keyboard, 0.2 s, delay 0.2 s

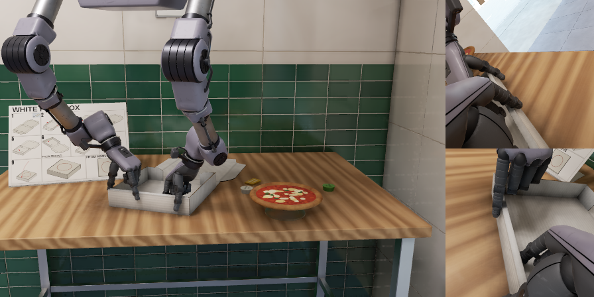R -143 479 1217, -6 95 -32, -59 22 78, 24, tips 20 26 127, 24 86 129, 5 44 70, -11 40 62, -27 38 56. L -299 456 1270, -3 100 2, -89 -4 45, 70, tips 15 12 123, 26 -102 125, 5 -44 70, -11 -40 62, -27 -38 56. Base. Camera 506, 0 24 97, 100 0 0

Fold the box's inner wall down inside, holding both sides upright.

R> a3 s1 k1 e4 x17 thumb 0 -15 7 index 2 26 9 middle 0 0 2 ring 0 0 1 L> x17 thumb 0 -1 0 index 0 1 0 little 0 -1 -1
